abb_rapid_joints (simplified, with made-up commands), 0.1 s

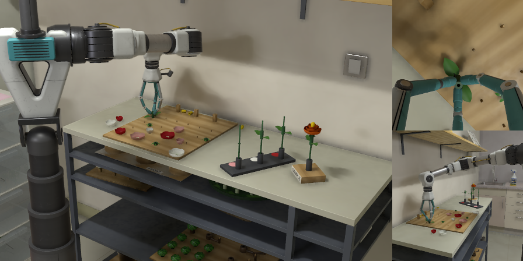R joints 76 63 -91 74 -93 75 37, 549 -434 40, 0 0 -100, -91 42 0, 7, tips 0 -8 199, 9 5 199, -9 6 200. Torso joints 443. Base. Camera -1778 -198 927, 91 -17 -39, -18 -98 1
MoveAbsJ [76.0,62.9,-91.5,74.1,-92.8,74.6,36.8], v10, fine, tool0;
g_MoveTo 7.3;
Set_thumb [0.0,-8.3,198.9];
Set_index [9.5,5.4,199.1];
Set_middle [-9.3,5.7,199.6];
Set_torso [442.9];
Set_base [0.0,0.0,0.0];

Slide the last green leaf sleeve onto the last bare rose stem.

MoveAbsJ [76.3,63.0,-91.4,74.2,-92.8,75.0,36.9], v20, fine, tool0;
g_MoveTo 0.0;
Set_thumb [0.0,1.6,195.3];
Set_index [-3.5,-1.1,194.3];
Set_middle [4.9,-3.1,193.6];
Set_base [0.1,-0.1,0.0];
